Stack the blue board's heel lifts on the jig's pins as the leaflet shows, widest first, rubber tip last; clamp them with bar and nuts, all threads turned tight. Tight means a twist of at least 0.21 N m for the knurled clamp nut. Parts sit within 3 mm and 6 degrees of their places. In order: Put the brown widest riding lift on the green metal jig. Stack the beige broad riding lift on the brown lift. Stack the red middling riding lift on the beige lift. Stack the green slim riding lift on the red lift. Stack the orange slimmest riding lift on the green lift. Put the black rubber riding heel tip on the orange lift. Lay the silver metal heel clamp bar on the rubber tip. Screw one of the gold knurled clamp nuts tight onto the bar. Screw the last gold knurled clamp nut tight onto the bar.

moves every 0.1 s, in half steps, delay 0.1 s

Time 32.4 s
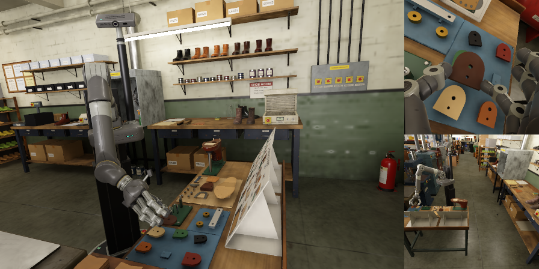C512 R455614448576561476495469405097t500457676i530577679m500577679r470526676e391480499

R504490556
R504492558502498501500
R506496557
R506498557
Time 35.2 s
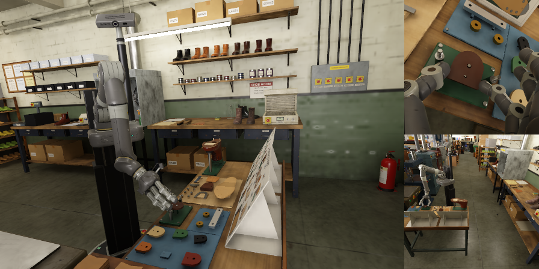C512 R458622484574563475494470405106t500453677i530582679m500582679r470523675e404480505

R505530504t500505499i500504500m500504500
R505528504t500508498
R505518504i500504499m500504499
R503506503t500509498i500505499m500505499
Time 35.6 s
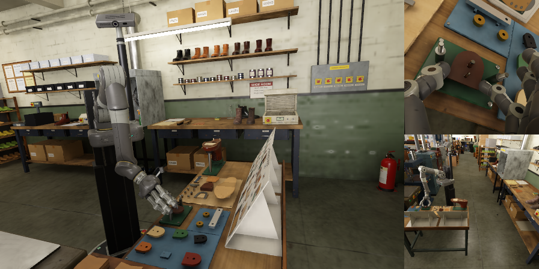C512 R458627484574563475494470405109t500454676i530586678m500586678r470524675e405485503

Rt500509498
Rt500511498i500504499m500504499
Ri500504499m500504499r500506500
Rt500511498i500504498m500504498r500505499
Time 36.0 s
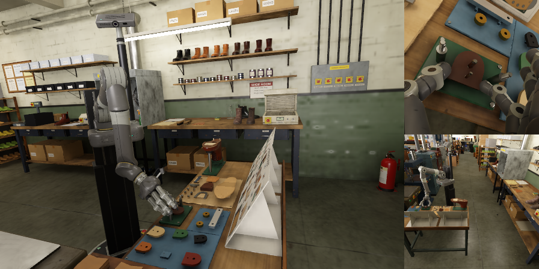C512 R458628485574563475494470405113t500455675i530591677m500591677r470525675e406485503

Rt500512498i500504498m500504498r500504498
R499500497500502500500i500504499m500504499r500504499
R500500496t500507499i500502500m500502500r500506499
Rt500504499i500501500m500501500r500508500
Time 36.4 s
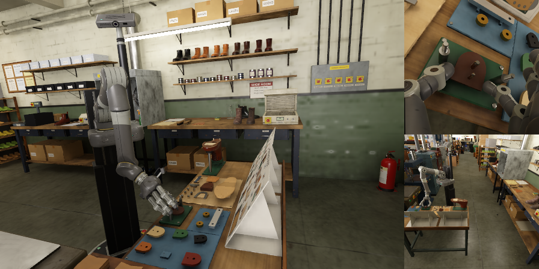C512 R459628486574563475494470405112t500461675i530596675m500596675r470532674e406486503

R497498492t500501500r500507501
Rt500499500r500503501
R499500493t500498500r500502502
Rt500498500r500503502
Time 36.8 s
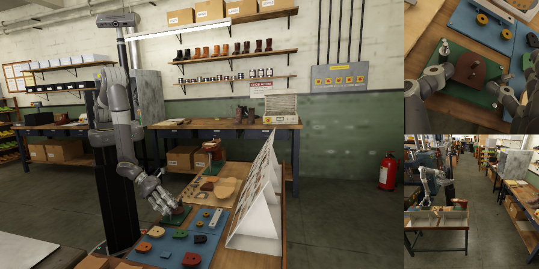C512 R458628486574563475494470405114t500460675i530597676m500597676r470536674e406485503

Rt500499499r500504502
Rt500500499r500507502
Rt500503499r500510502
R499500497t500505498
